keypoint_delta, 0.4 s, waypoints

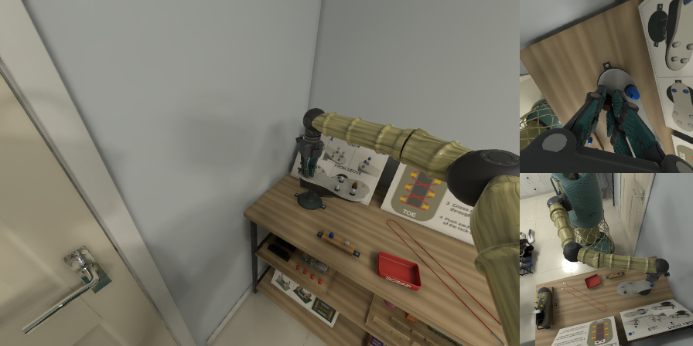R 208 494 739, 1 100 0, 97 -1 26, 13. Camera 671, 0 56 83, 100 0 0

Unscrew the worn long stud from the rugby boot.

R501501500487501495514500505
